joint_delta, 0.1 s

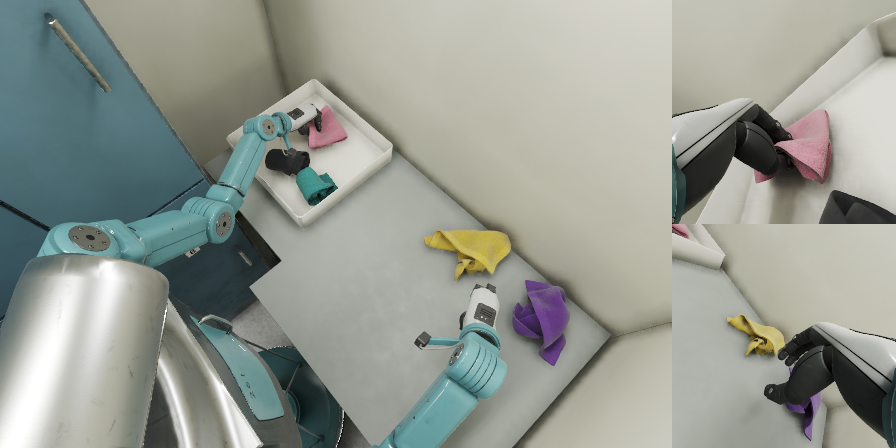R joints 26 8 -4 109 20 -82 -9, 544 -191 938, 16 6 -98, 93 33 17, 44, tips 15 17 124, 21 76 125, 4 77 126. L joints 40 13 29 57 26 -40 -39, 649 470 841, 37 5 -93, -92 -11 -37, 7, tips 4 -29 124, 22 -47 124, 6 -55 127. Torso joints 333. Base. Camera 258 -181 1744, 23 37 -90, 76 -64 -7

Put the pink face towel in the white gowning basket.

R500500500500500500500501t500500500i500500500m501500500 L498501498490493500503493t514466488i496517491m499513493
